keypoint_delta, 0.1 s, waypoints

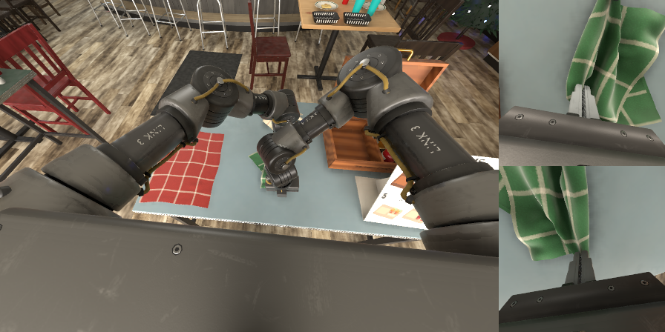R 133 625 243, 21 97 9, 97 -20 -11, 2. L 154 625 390, 18 97 -15, -98 19 9, 3. Base. Head 6 60. Camera 656, 0 87 50, 100 0 0

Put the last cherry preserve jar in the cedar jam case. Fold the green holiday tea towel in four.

R501502499505500499496502500 L503502499501500500492502501 B500500501 E499500
